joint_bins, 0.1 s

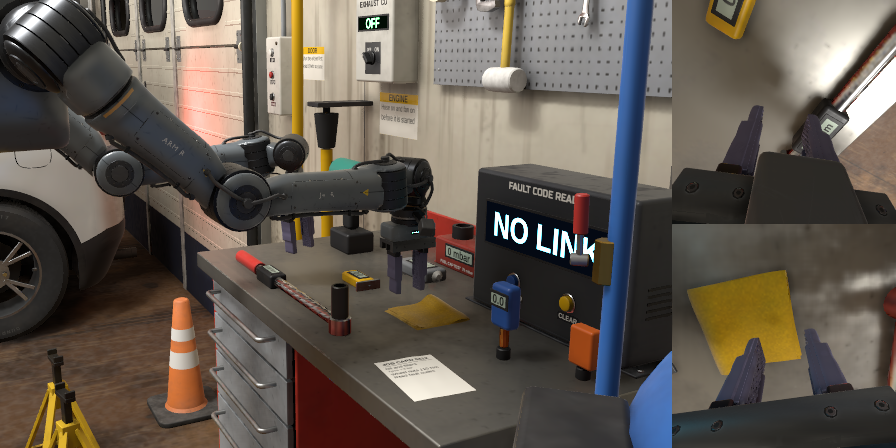R joints 42 4 7 53 -25 -95 -63, 645 -286 70, 0 0 -100, -99 17 0, 42. L joints 38 -11 -15 60 -25 -95 -37, 616 35 89, 10 2 -99, -98 -16 -10, 42. Torso joints 548. Base. Camera -269 -1281 493, 58 78 -22, 80 -60 0

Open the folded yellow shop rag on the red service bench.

129 130 124 118 130 137 128 113 128 128 128 128 128 128 128 114 128 128 128 128
